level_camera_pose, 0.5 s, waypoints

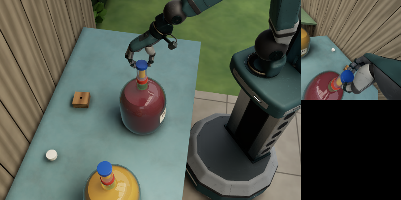R -32 832 757, 2 100 -6, -100 2 1, 37, tips 15 20 124, 24 72 125, 6 72 125. Base. Camera 1202, 0 81 58, 100 0 0
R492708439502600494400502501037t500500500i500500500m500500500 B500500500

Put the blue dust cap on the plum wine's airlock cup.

R492710439501600494400501501026t500504499i500498500m500497500
